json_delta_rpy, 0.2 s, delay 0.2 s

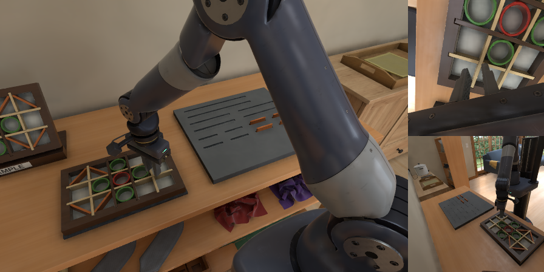R 462 258 73, 0 1 -100, 83 56 1, 22. Base. Camera 6 302 605, 67 -30 -68, -41 -91 0

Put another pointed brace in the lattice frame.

{"arm": {"position": {"x": 6.0, "y": -46.7, "z": 0.3}, "rotation": {"roll": -0.2, "pitch": -0.4, "yaw": -3.5}}}
